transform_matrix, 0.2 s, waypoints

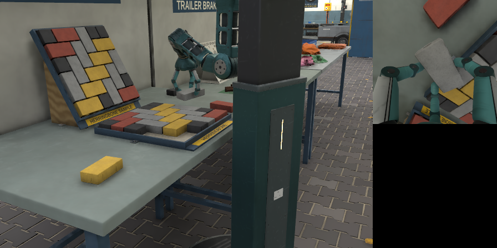R 366 -39 92, 3 -7 -100, -52 85 -8, 63, tips 0 -34 150, 45 26 153, -29 17 150. Base. Camera -874 904 414, 77 -57 -29, -60 -80 -2
matrix: -0.854 -0.520 0.030 0.366 -0.521 0.851 -0.071 -0.039 0.011 -0.076 -0.997 0.092; gripper: 0.063; thumb: 0.000 -0.034 0.150; index: 0.045 0.026 0.153; middle: -0.029 0.017 0.150
base: 0.000 0.000 0.000

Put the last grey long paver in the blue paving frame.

matrix: -0.756 -0.654 0.031 0.356 -0.654 0.752 -0.079 -0.002 0.028 -0.080 -0.996 0.094; gripper: 0.049; thumb: 0.000 -0.017 0.144; index: 0.006 0.003 0.139; middle: -0.006 0.004 0.139
